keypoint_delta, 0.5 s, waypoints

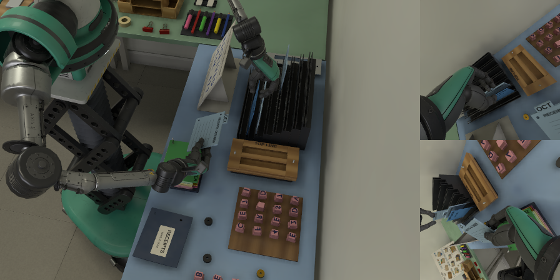R -20 1048 799, 18 3 98, 49 86 -11, 0, tips 15 39 124, 24 54 125, 6 53 125, -10 42 56, -22 41 51. L 150 973 945, -25 97 5, -95 -25 18, 15, tips 15 -32 124, 24 -62 125, 6 -62 125, -10 -41 66, -21 -39 60. Base. Camera 1184, 0 79 61, 100 0 0

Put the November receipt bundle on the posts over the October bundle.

R451490469505515499492520498t502513495i499494498m499494497r500500500l501499500 L490521536563518488574498485t500500500l499500500 B500500500
